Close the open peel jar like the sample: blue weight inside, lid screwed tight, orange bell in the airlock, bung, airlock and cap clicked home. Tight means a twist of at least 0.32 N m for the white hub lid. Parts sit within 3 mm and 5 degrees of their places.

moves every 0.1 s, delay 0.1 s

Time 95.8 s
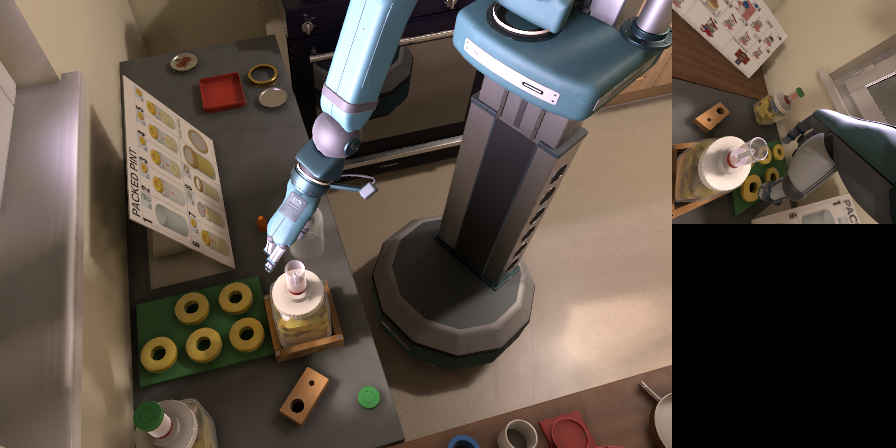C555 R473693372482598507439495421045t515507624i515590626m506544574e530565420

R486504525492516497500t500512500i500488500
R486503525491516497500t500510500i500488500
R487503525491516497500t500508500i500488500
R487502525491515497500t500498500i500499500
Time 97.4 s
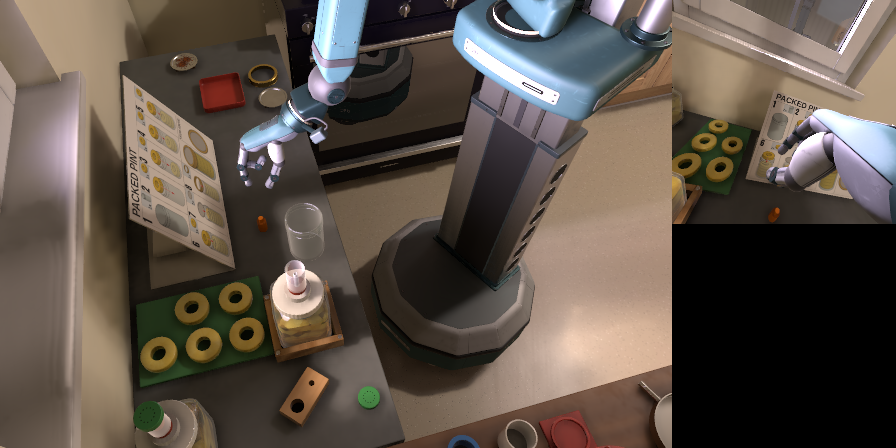C555 R457696414485592464401487508014t515527624i516567626m506543574e517567441

R499518529490515500500
R500524529489515500500
R501531530489515500500
R502537530489515500500
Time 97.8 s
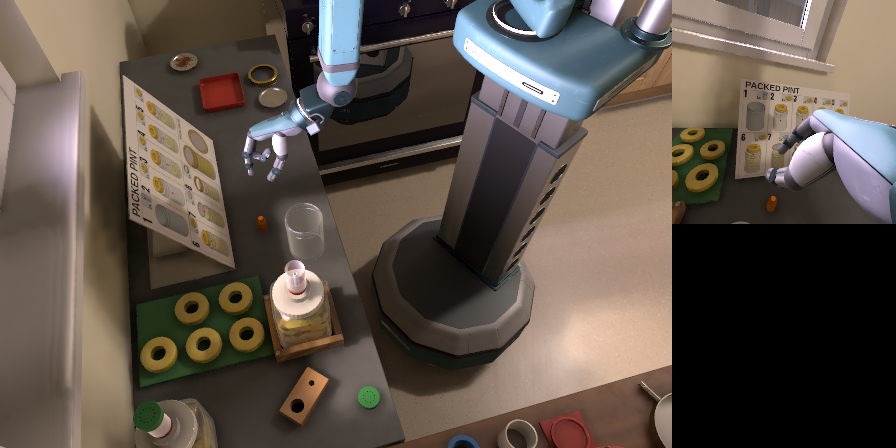C555 R456704425476585454406491532015t515526625i516568626m506543574e510574446

R502542530489515500500
R502545529490514501500
R501546524491512501500
R500546518492510501500
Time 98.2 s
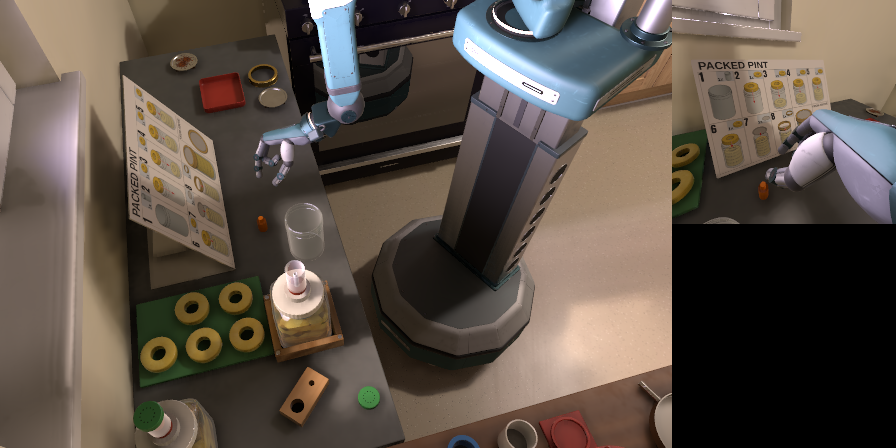C555 R457722437465577447414497552015t515526625i516568626m506543574e501593451

R497537507495506501500
R495526499498502500500
R496513497500500500500
hold
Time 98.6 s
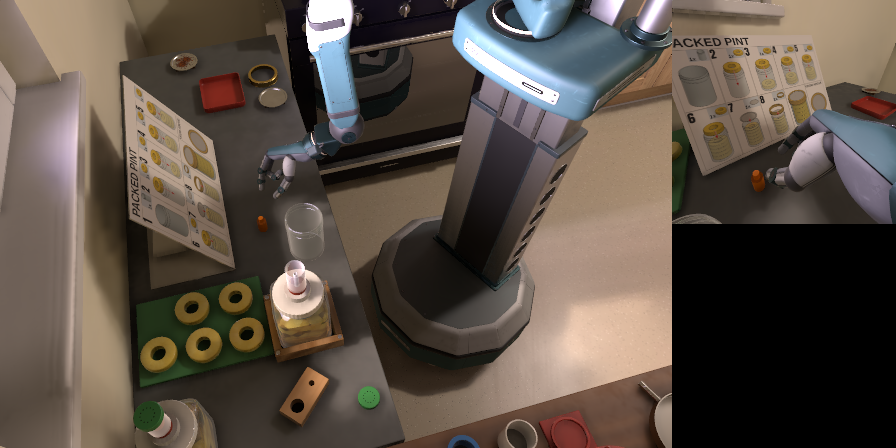C555 R455736438462573444418501557015t515526625i516568626m506543574e498610453

hold
R500500501500500500500
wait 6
R500501499
R497507494500499500500
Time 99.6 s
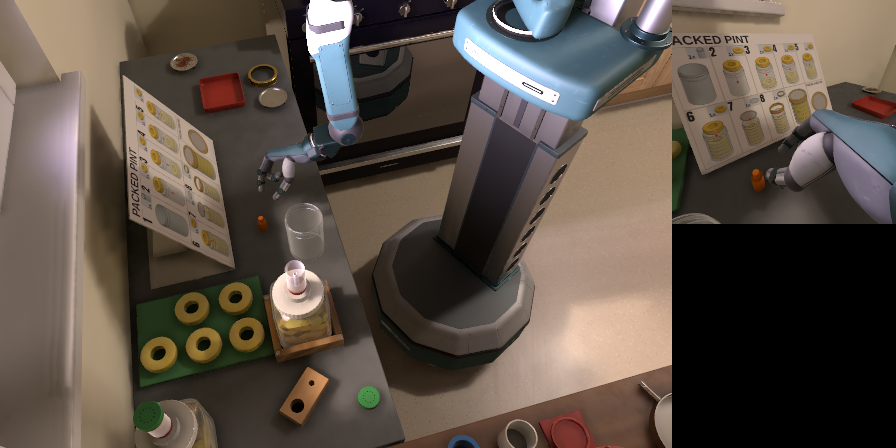C555 R455736439461574444418500557015t515526625i516568626m506543574e498611453

R493514488500498500500
R490520484500497500500
R490521483500497500500t500503500i499497500
R491519486500497500500t500506499i500494499m500500499
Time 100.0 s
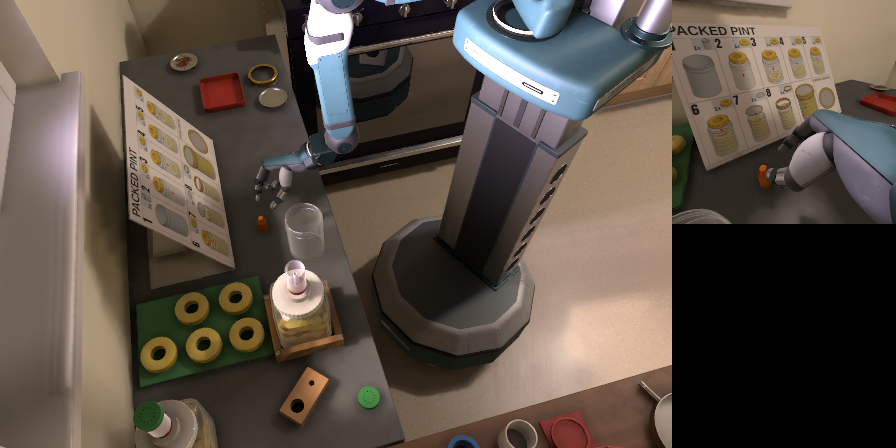C555 R453742434463573443416500555015t515526625i516568626m506543574e498617450

R493514489500498500500t500505500i500495500m500501500
R496508493t500505499i500495499m500500499
R499503498t500501500i500499500m500500501
hold
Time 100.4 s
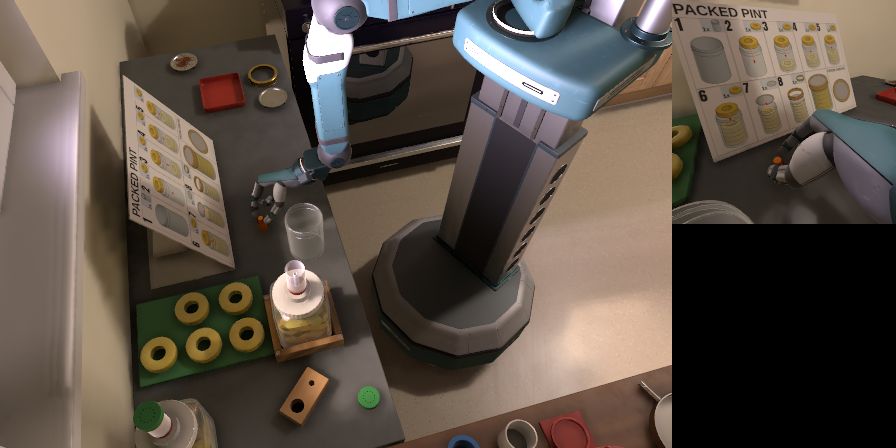C555 R450748429465573442415501552007t515531624i515562626m506544574e499623448

Ri500501500
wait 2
Rt500504500i500496500
hold
Rt500504500i500495500
Rt500504500i501495500
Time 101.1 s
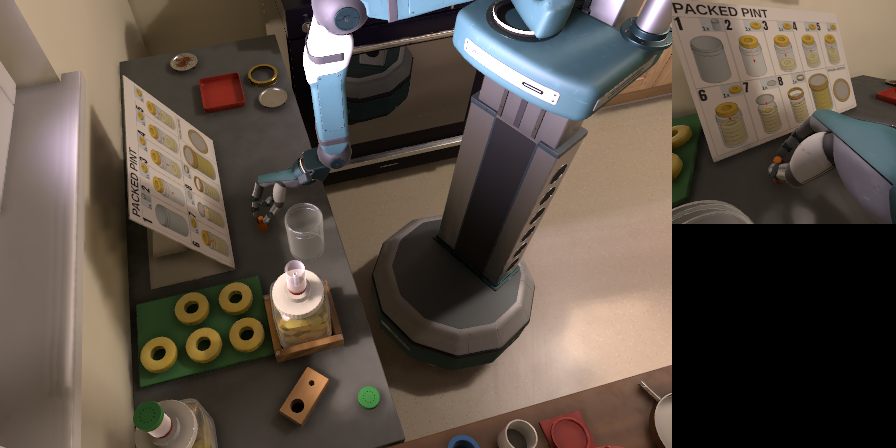C555 R450748429465573442415501552003t515534624i516560625m506543575e499623448

Rt500502499i500497499m500500499
Rt500506498i501494498m500500497
Rt501510496i502491496
Rt501510497m500500497
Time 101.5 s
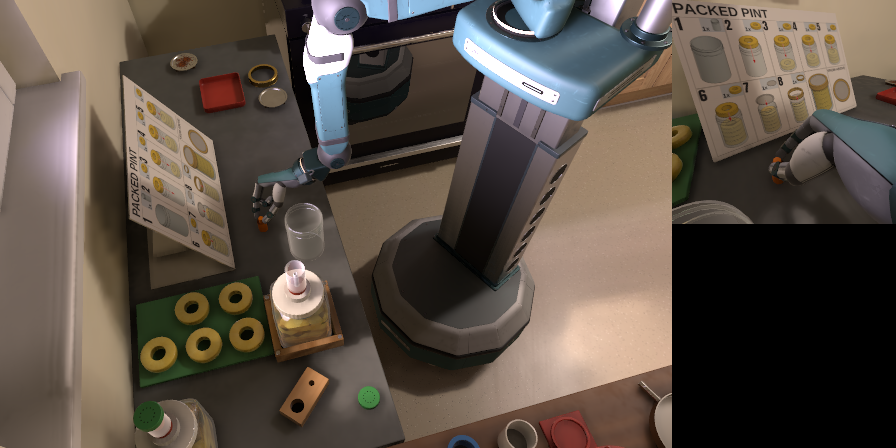C555 R450748429465573442415501552001t515534624i516558625m506544574e499623448

Rt501510497i501490497m500500497
Ri501490497m500500497
Rm500500497
Rm500500497
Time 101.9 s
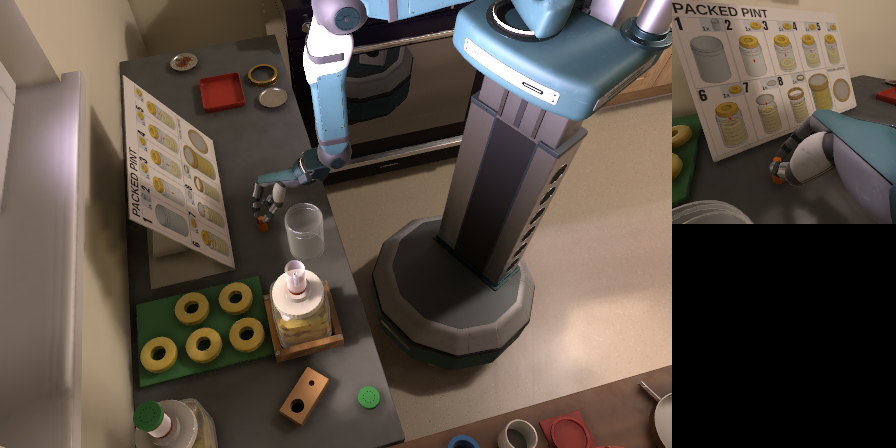C555 R450748429465573442415501552000t515536624i516557625m506544570e499623448

hold
Rm500500497
hold
R500494500m500500497
R500484500
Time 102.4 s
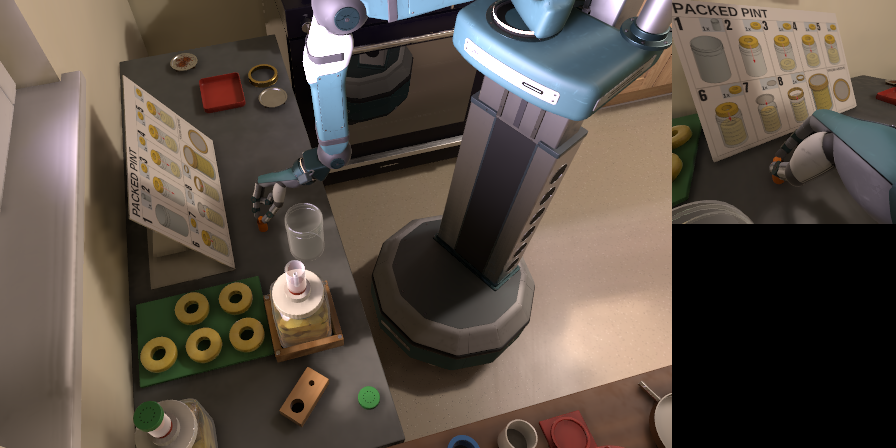C555 R450748429465573442415501552000t515536624i516557625m507544566e499623448

R501470497500499500500
R503458493500498500500m500501498
R504450489500497500500
R505447486500497500500
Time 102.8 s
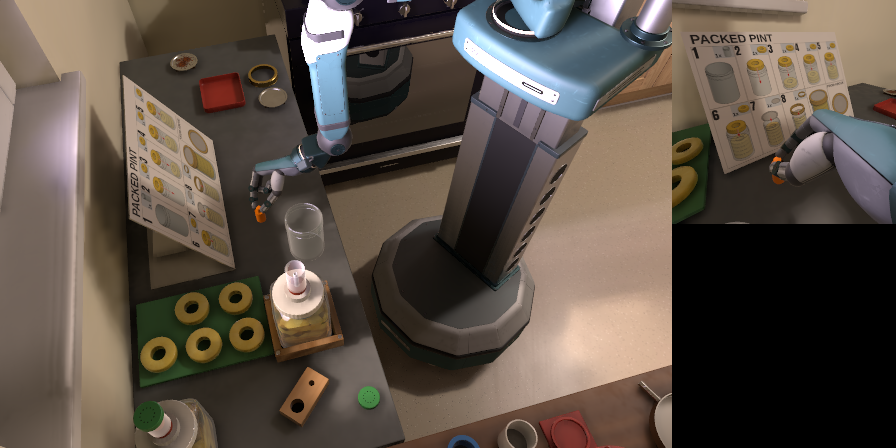C555 R450733428466574441414500551000t515536624i516557625m507545563e499612447

R506447484500496500500
R507447483500496500500
R507446482500496500500
R507447481500496500500
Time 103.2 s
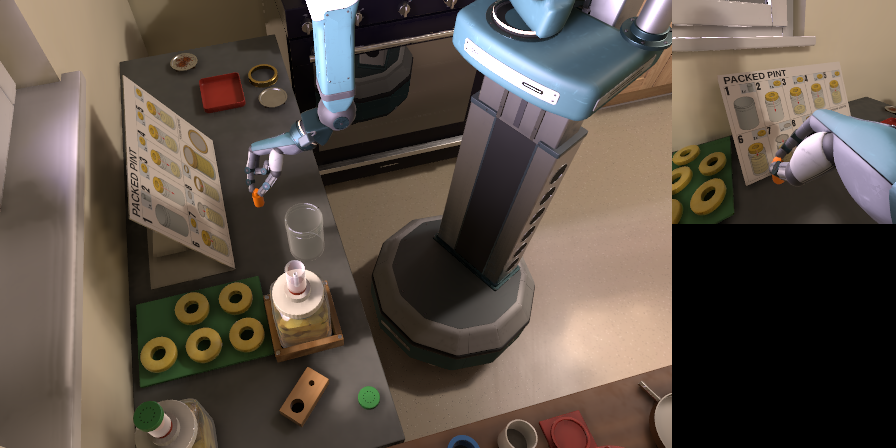C555 R453711422469574440411500546001t515536624i516557625m507545563e504589444

R508448479500496500500
R509450477500495500500
R511457471500493500500
R515468462500491500500
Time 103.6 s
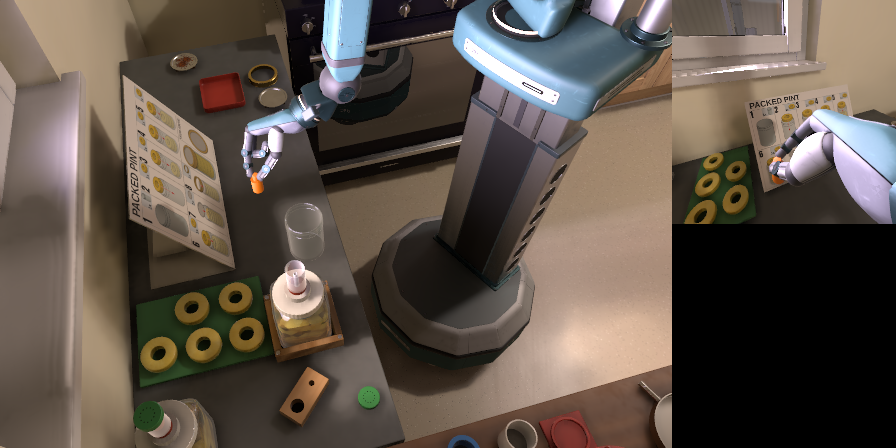C555 R457689413473574438408500540001t515536624i516557625m507545563e515569443

R518480454500490499500
R520491449500489499500
R521498447499488500500
R522500447499488500500
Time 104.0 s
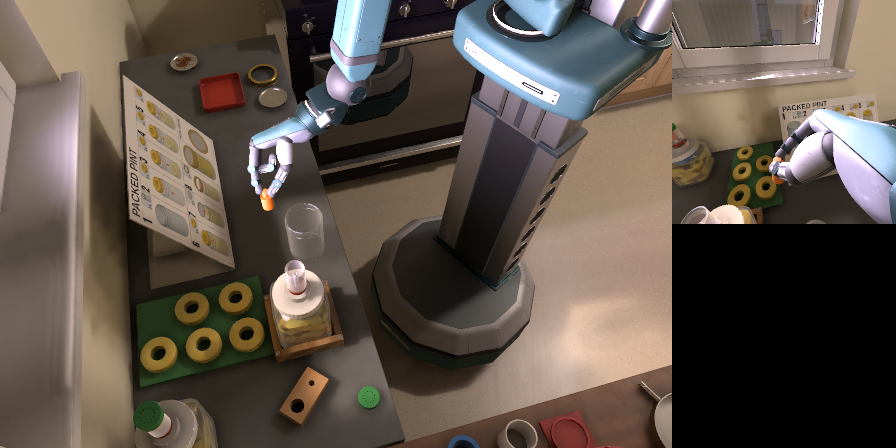C555 R465682394483574435403500526001t515536624i516557625m507545563e524560436

R522499447500488500500
R521498448500489500500
R518501457499491500500
R513508470499494500500
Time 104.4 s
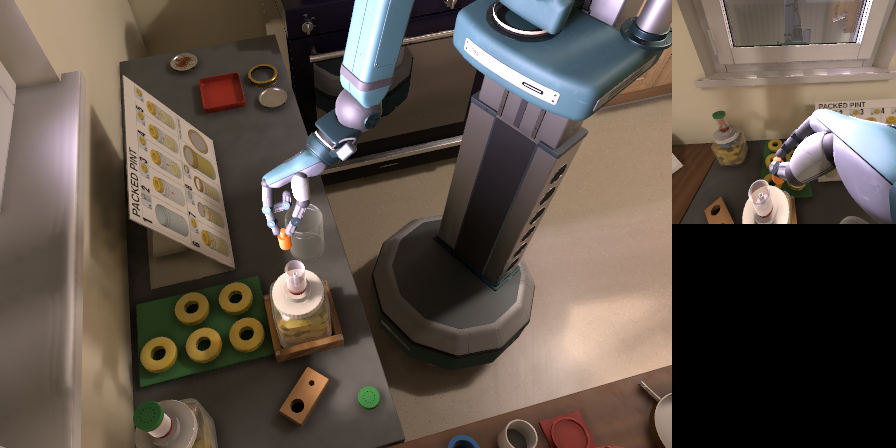C555 R474681373494574433400500510001t515536624i516557625m507545563e529561426

R508510484500496500500
R503505493
R501501498
hold
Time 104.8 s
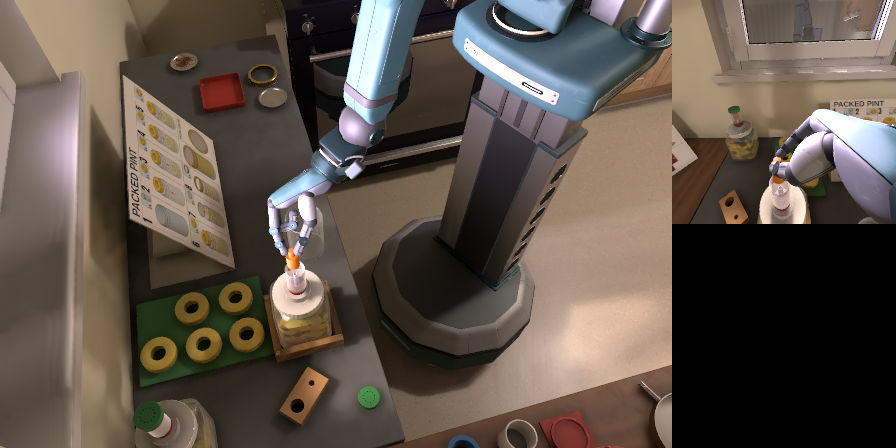C555 R476684367497574433400500505001t515536624i516557625m507545563e530564421

hold
hold
hold
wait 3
R499509500
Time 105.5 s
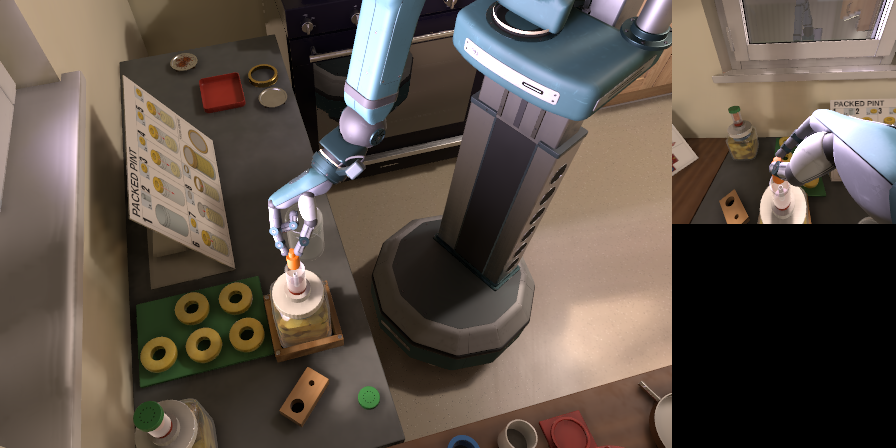C555 R477684367497574432400500505001t515536624i516557625m507545563e530564421

R499518501
R499522501
R499522500
R500518500
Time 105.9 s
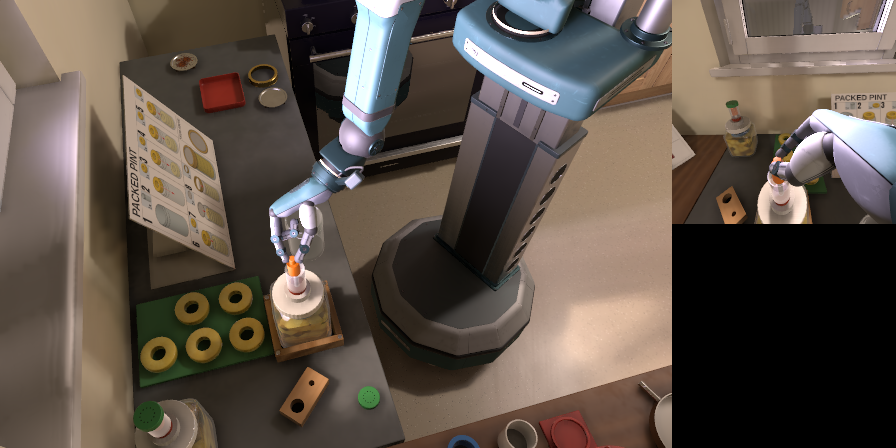C555 R476691367497574433400500505001t515536624i516557625m507545563e527569419

R500513501
R500507501
hold
hold
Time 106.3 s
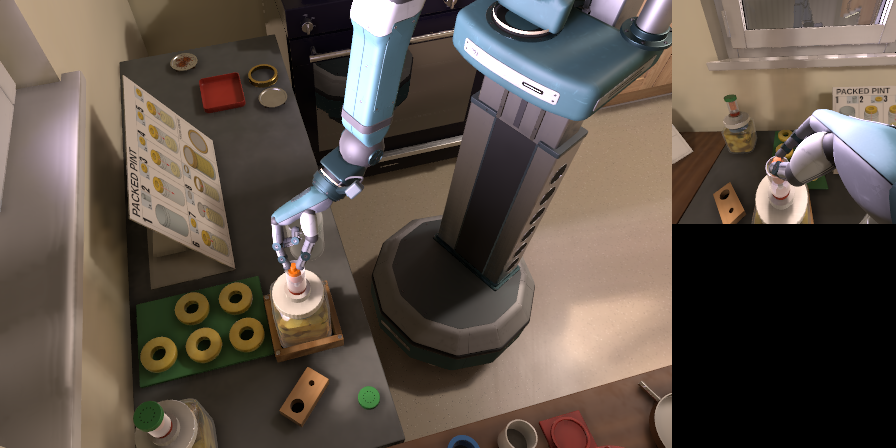C555 R476696367496574433400500505001t515536624i516557625m507545563e524575417

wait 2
Rt501505499i501495499
Rt500499500i500499500
Rt500498500i500502500
Rt500496500i499504500
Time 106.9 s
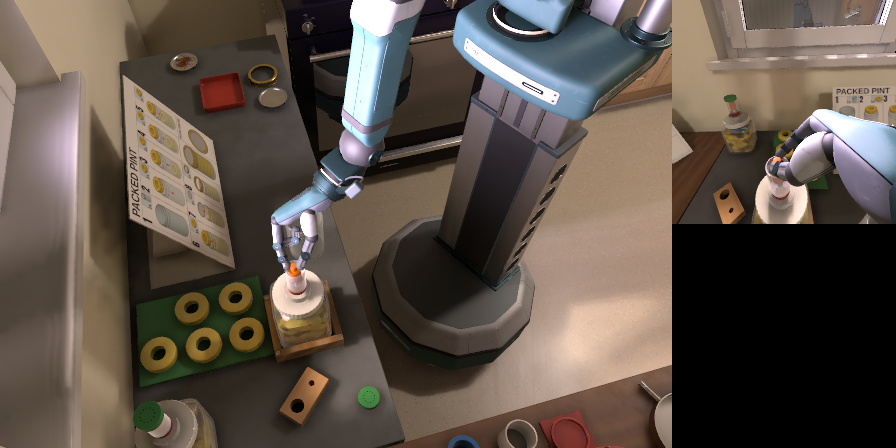C555 R476696367496574433400500505003t515534624i516558626m507545563e524575417

Rt500493500i499508500m500500502
Ri499508499m500497504
Rt500496500i500505499m500500505
Ri500502500m500498506
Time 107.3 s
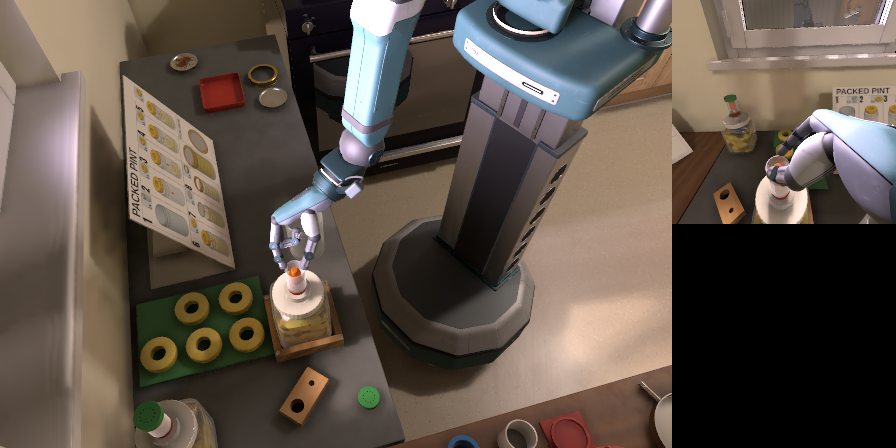C555 R476696367496574433400500505012t515528624i515566625m507543565e524575417

Rm500500507
hold
Ri500499500m499501504
hold
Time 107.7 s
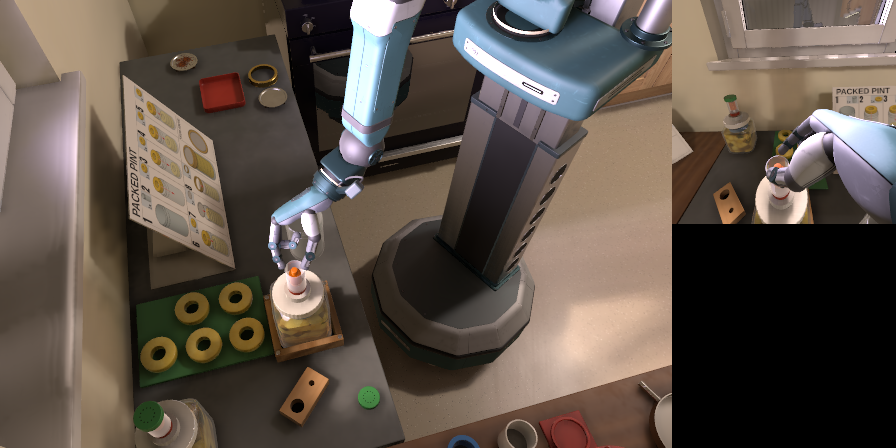C555 R476696367496574433400500505013t515527624i515567625m507543573e524575417

hold
R501489500
R504477500
R512466499499499500500
R521460498499498500500t500494500i500506500
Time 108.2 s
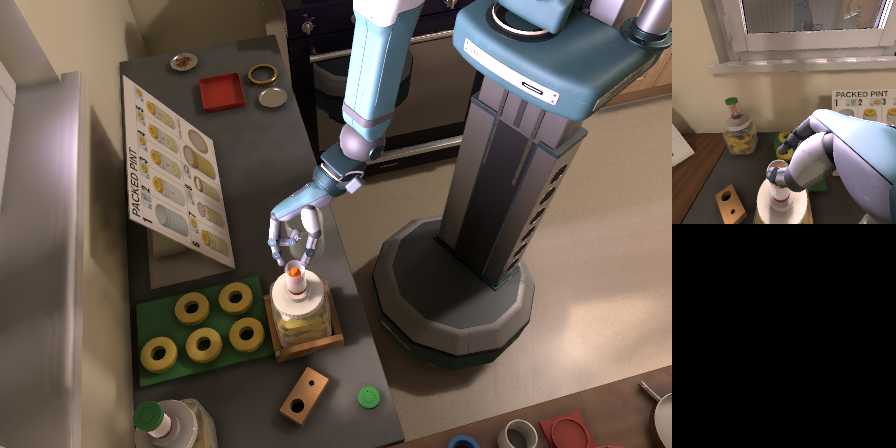C555 R477692367497574432400500505013t515527624i515567625m506543574e526570419

R530460496499496500500t500483500i500517500
R538465493499494500500
R542476484499492500500
R541490475499491499500
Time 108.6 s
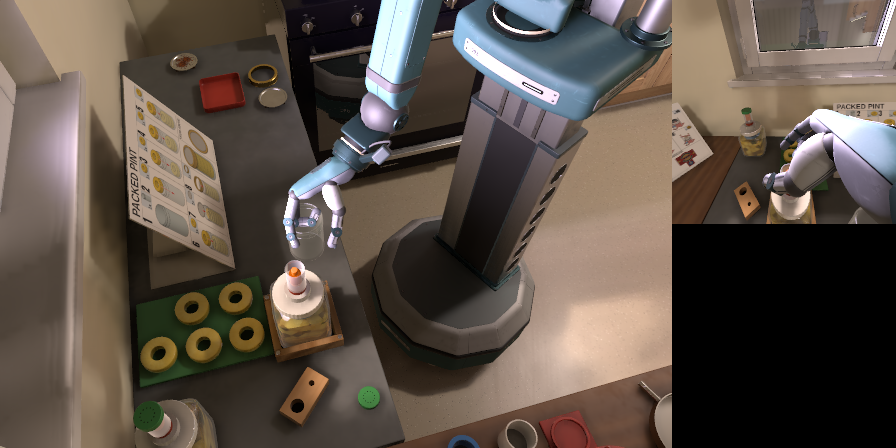C555 R489675366500573431400500500033t515515624i515580626m506544574e538556423

R531515472499492499500
R520537474499493500500
R511550477499495500500
R507553481499496500500
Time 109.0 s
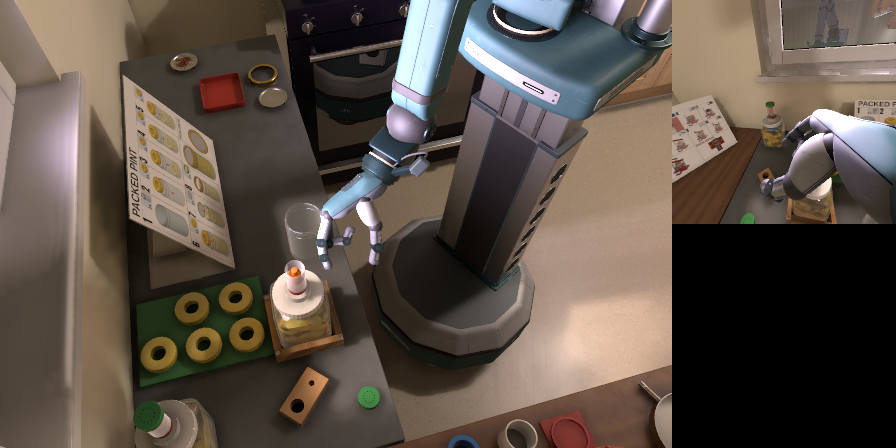C555 R502680356508572431401500488039t515510624i515584625m506544574e541560416

R506554484
R504554486500498500500
R503554487500498500500
R502554488
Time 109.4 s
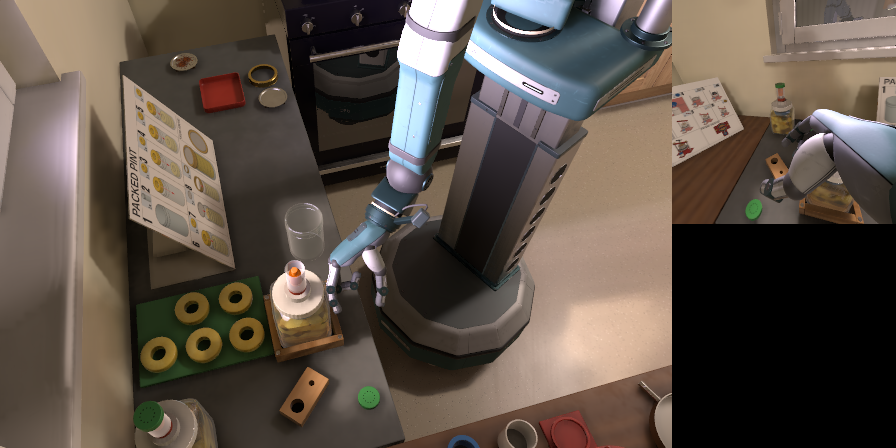C555 R505703348512571431401500484039t515510624i515584625m506544574e535580403

R501555488499499500500
R501554488499499500500
R501553488500498500500
R501550489
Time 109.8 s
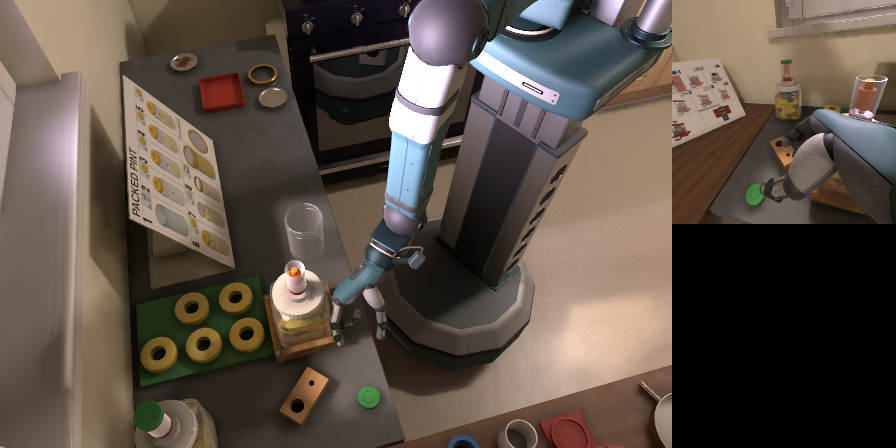C555 R506726342514571431402500481039t515510624i515584625m506544574e533603395

R500541492500499500500
R500529495
R499515498
R499505500
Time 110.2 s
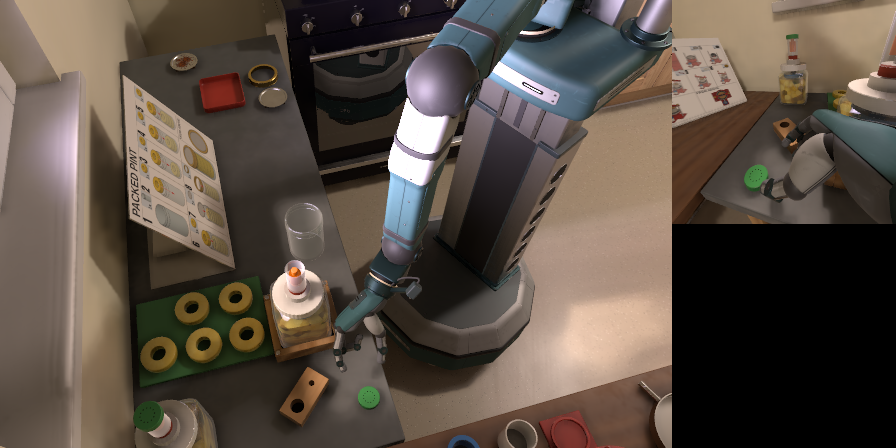C555 R507743338515571431402500479039t515510624i515584625m506544574e534621394

hold
R499500500
hold
hold
hold
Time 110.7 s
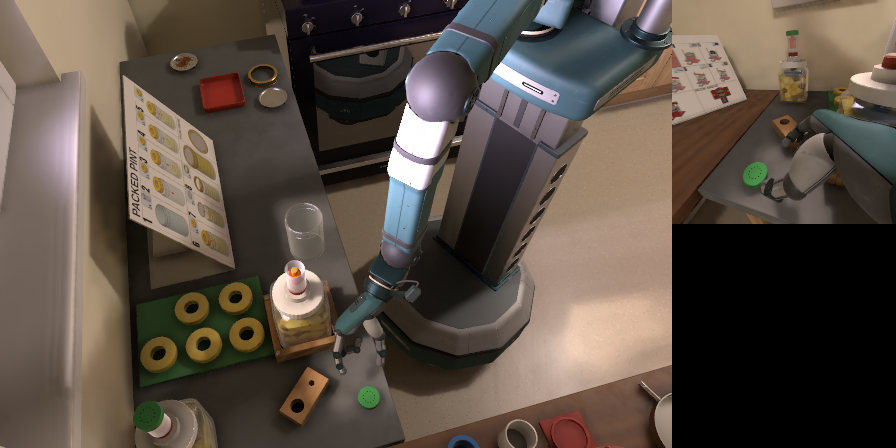C555 R506745338515571431402500479039t515510624i515584625m506544574e534623394

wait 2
R502507493500499500500
R505515486500498500500
R506520482500497500500
R506520481500497500500t500505500i500495500
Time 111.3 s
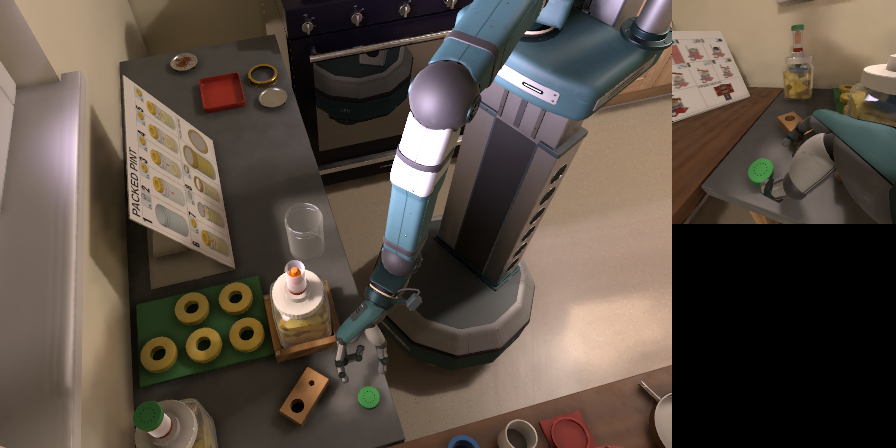C555 R508749334517571431403500477039t515510624i515584625m506544574e535626393

R505518483500497500500t500506500i500496500
R503514487500498500500t500504500i500496500
R502508493t500506500i500495500
Rt500499500i500499500
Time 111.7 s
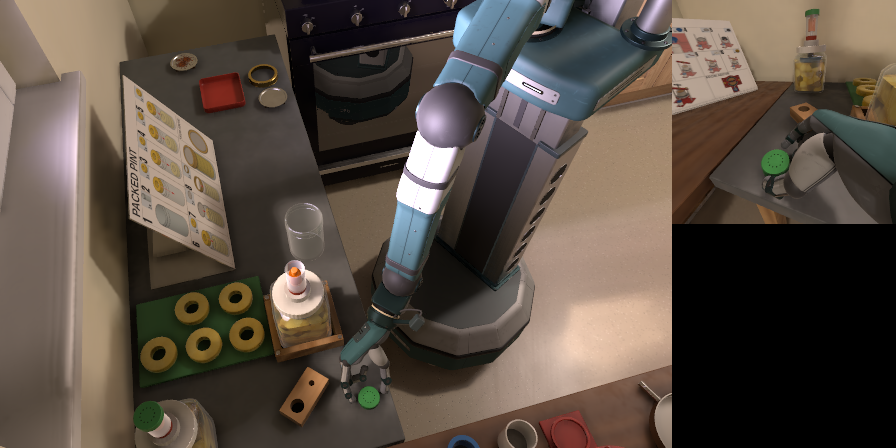C555 R510756327519571432404500474032t515515624i515579626m506544574e539635393

R500500500t500499500
hold
Rt500506500i500494500
Rt500512500i500488500
Ri500488500
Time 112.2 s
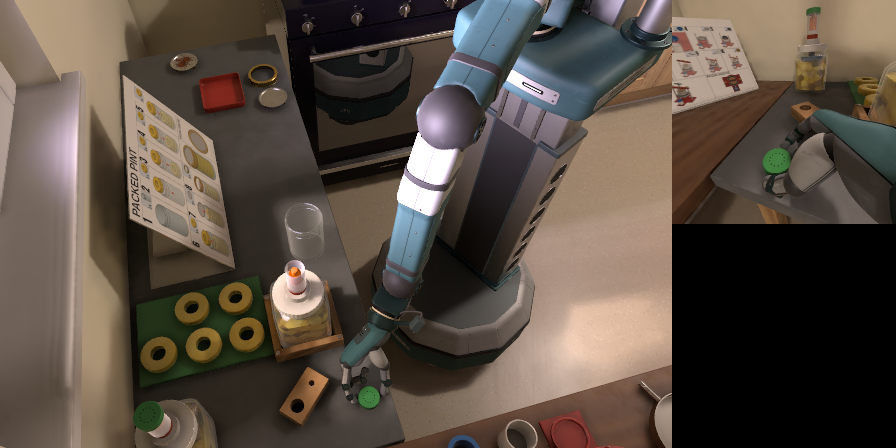C555 R510756327519571432404500473027t515517624i515576626m506544574e539636393

Rt500499500i500498499
Rt501505499i501493498m500500499
Rt501512498i502487497m501500497
Rt501517497i501485497
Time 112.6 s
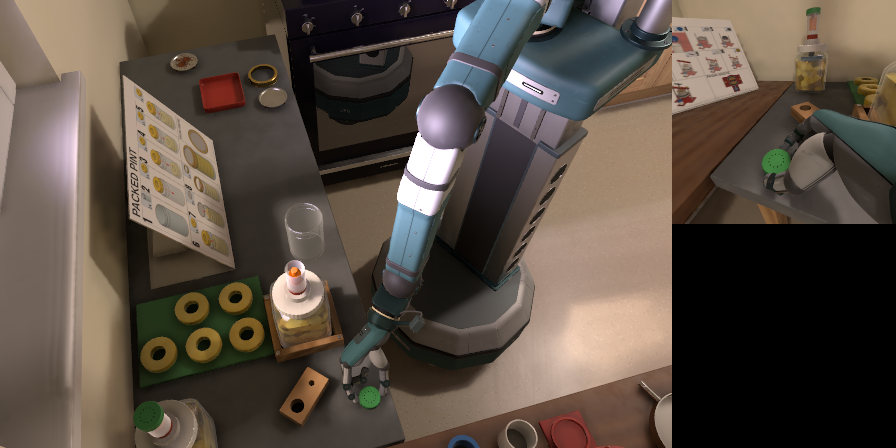C555 R510756327519571432404500474025t515519625i515573625m506544573e539636393

Ri501486497m500500497
Rt501518496i502484496m500500497
Rt501517496m500500497
Rm500500497
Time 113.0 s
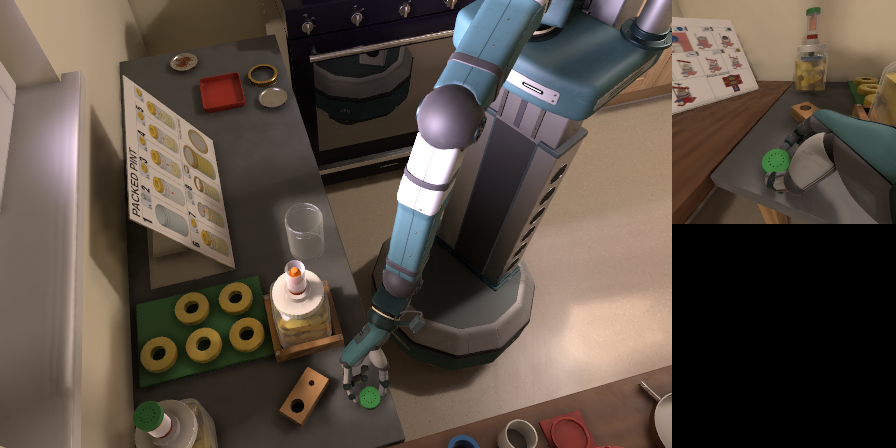C555 R510756327519571432404501473023t515520624i515572625m506544569e539636393

Rm500500497
hold
R500498500m500500497
R500490500
R499479501
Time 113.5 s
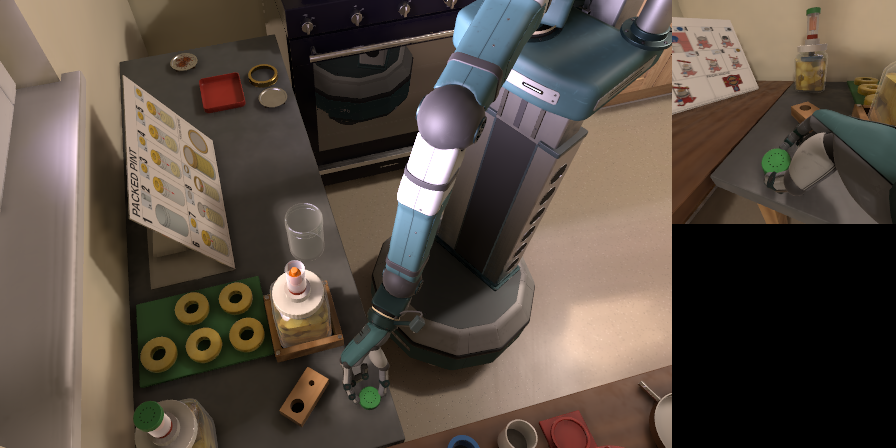C555 R510756327519571432404500473023t515520624i516572625m506544566e539636393

R497466504m500501498
R496456508500501500500
R494451512500502500500
R493449514500503500500
